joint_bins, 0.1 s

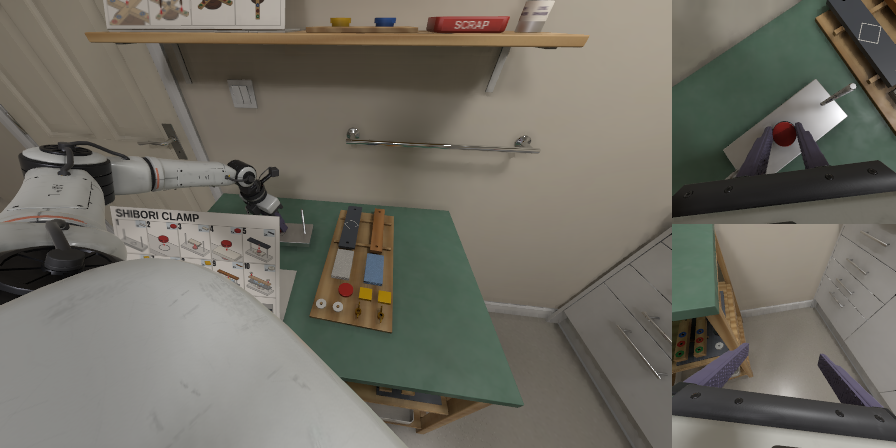R joints -30 18 20 121 -140 53 -21, 395 -357 790, 70 12 -71, 17 -99 0, 128. L joints 50 86 -74 80 -90 48 3, 436 608 833, 31 5 -95, 14 -99 0, 42. Torso joints 401. Base. Head 42 42. Camera 132 56 1377, 55 50 -67, 67 -74 0

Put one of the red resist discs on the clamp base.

128 128 128 128 128 128 128 255 127 127 127 127 128 127 128 64 128 128 128 128 128 128
